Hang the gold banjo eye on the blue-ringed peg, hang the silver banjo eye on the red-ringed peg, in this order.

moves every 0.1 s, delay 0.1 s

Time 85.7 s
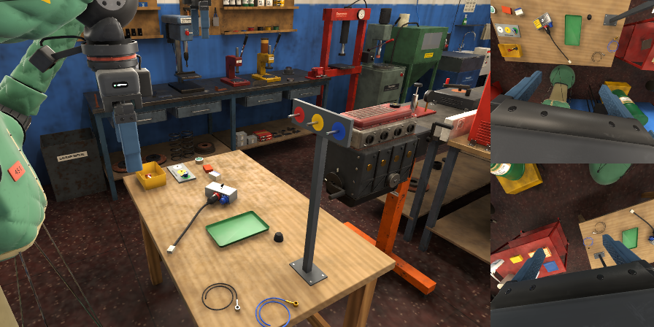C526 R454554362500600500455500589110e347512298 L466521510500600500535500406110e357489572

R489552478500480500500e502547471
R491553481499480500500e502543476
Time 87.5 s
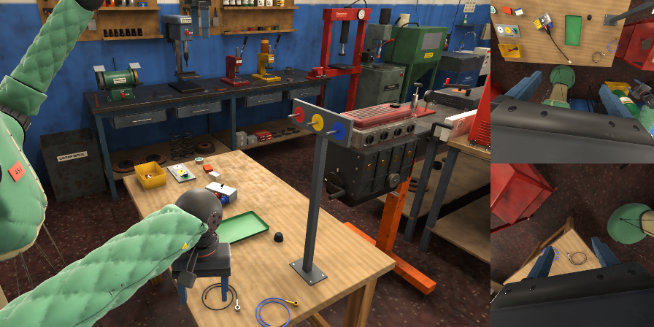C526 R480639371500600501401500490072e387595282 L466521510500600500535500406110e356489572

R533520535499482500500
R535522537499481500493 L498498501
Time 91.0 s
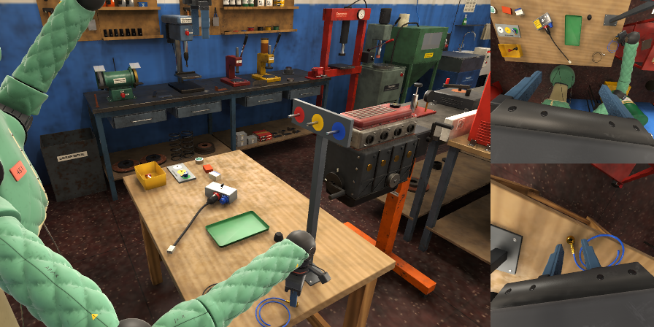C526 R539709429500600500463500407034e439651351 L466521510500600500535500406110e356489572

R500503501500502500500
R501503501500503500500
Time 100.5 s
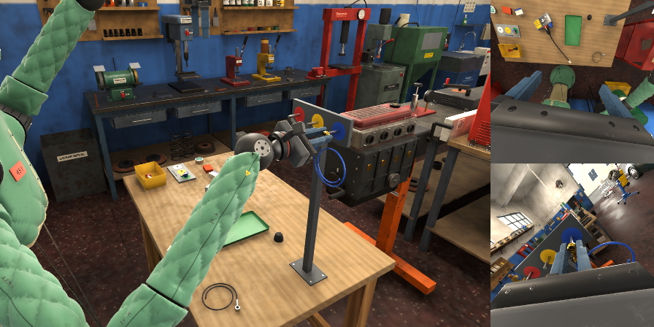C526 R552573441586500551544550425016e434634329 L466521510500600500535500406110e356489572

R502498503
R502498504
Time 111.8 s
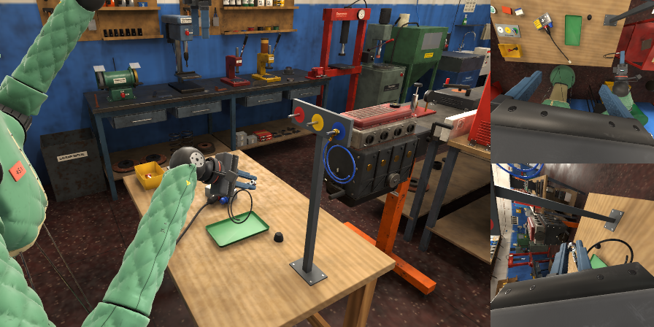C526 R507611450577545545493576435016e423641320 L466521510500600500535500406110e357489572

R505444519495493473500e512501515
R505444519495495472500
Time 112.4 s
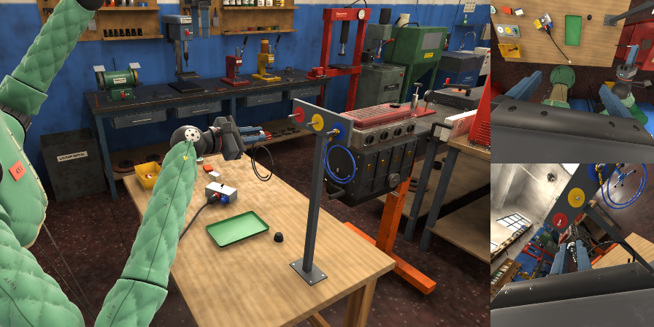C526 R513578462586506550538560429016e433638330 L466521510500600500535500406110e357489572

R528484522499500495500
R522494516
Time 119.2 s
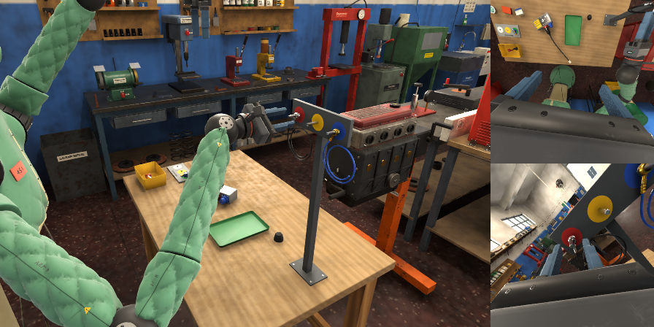C526 R530573474586500550542556428044e444638348 L466521510500600500535500406110e356489572

R461498480e485504477
R463498481500500500535
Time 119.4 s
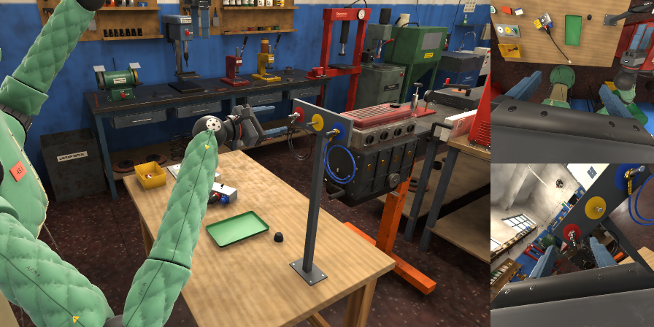C526 R523573470586500550542556428076e441638342 L466521510500600500535500406110e356489572

R468499484
R474498487499500500510
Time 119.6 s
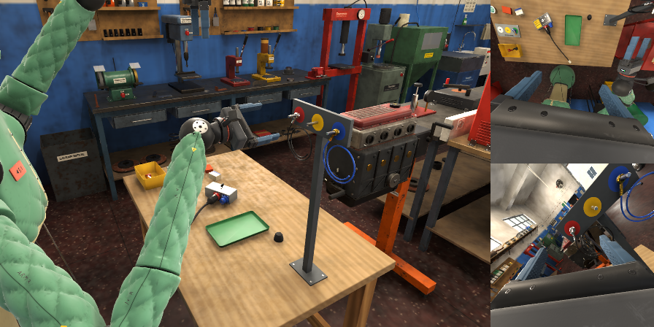C526 R515573466586500550542556428101e438638337 L466521510500600500535500406110e356489572

R481499491
R487498494
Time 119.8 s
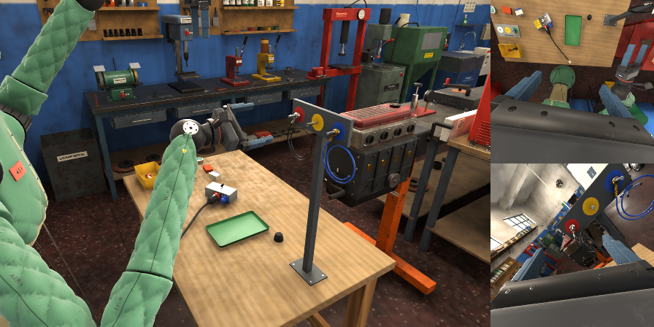C526 R511573463586500550542555428110e435637333 L466521510500600500535500406110e357489572

R493498497
hold
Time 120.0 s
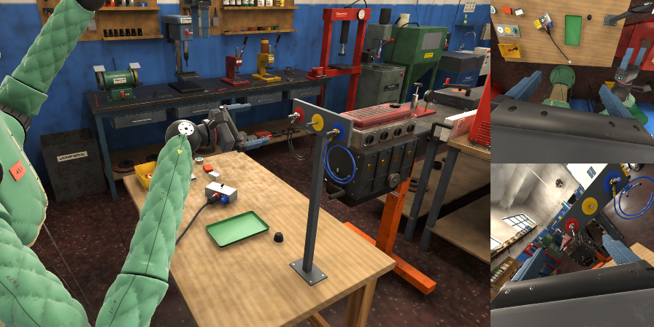C526 R509573462587500550542555428110e434637331 L466521510500600500535500406110e357489572

hold
hold
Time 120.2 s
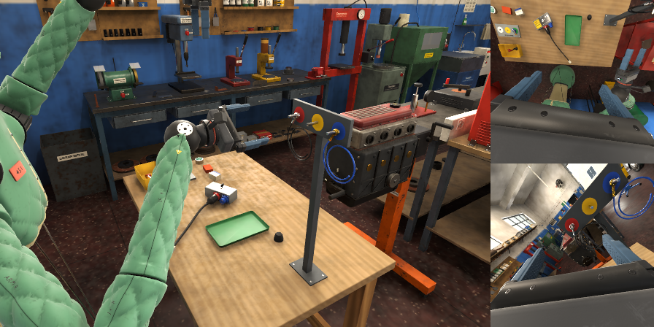C526 R509573462587500550542555428110e434637330 L466521510500600500535500406110e357489572

hold
hold
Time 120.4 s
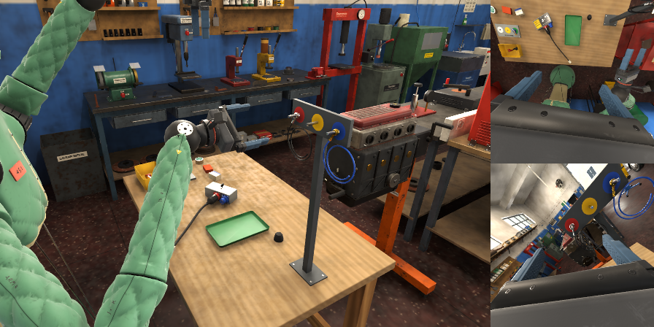C526 R509573462587500550542555428110e434637330 L466521510500600500535500406110e357489572

hold
hold
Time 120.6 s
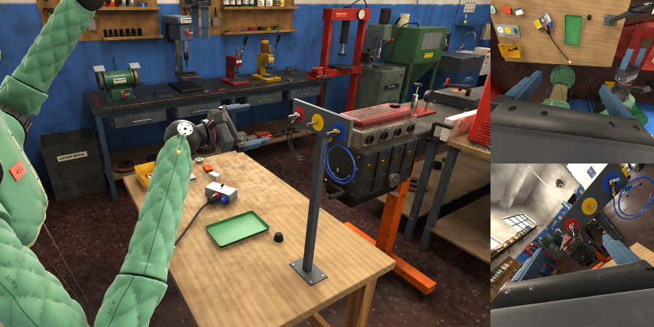C526 R509573462586500550542555428110e434636330 L466521510500600500535500406110e357489572

hold
hold
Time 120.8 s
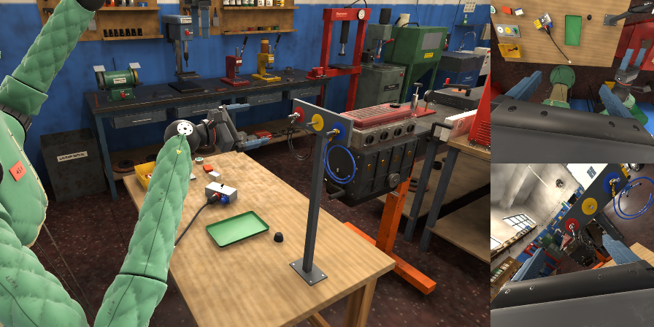C526 R509573462586500550542555428110e434636330 L466521510500600500535500406110e357489572

done
